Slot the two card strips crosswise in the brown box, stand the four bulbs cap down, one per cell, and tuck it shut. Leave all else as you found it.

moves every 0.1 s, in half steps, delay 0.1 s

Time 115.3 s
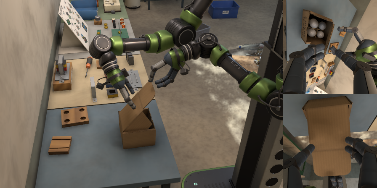C535 R490679498543590508483500598089t500446646i512552648m488552647e542631547 L514662503436576489430437467025t500522645i512480647m488480647e619649453

R517516503497500509500t500479499i500517500m500518500 L502516502
R517516503499500508500i500512499m500511500 L500518500
R517516503499500508500i500508499m500507499 L496518501500500498500
R517520503t500498500i500505499 L494520499
R517524503499498504500 L492522499
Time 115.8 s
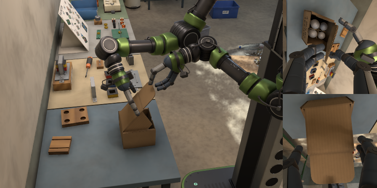C535 R493682498538592507483500598126t500425645i512573647m488573647e547635549 L513665503437577489430437466025t500522645i512480647m488480647e619649453

R517528503 L492524499
R514526502m500501500 L494520499
R512524502500500502500 L496516499
R510516500
R506510501
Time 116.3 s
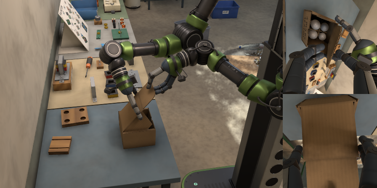C535 R495687499537593507482500598126t500425645i512574647m488574646e549637550 L512669503437577489429438466025t500522645i512480647m488480647e619649453

hold
hold
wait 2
Rt500509500i500491500m500491500
Rt500512500i500488500m500488500
Rt500505500i500489499m500495500
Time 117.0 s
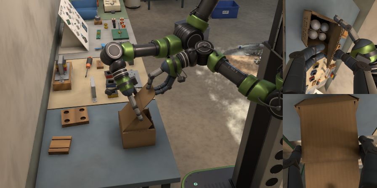C535 R495688499537593507482500598125t500428645i512569647m488570647e550637550 L512669503437577489429438466025t500522645i512480647m488480647e619649453

Rt500506503i500496502m500496502
Rt500515506i500491505m500490505
Rt500524506i500485505m500484505
Rt500522505i500483504
Rt500522504i500482504m500481504
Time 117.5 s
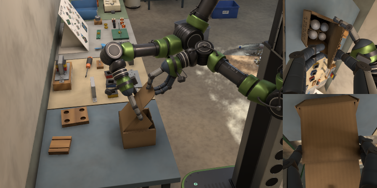C535 R495688499537593507482500598122t500431646i512569647m488570647e550637550 L512669503437577489429438466025t500522645i512480647m488480647e619649453

hold
hold
hold
R504500501 L507502503498498502500
R504500501500500502500 L511506506
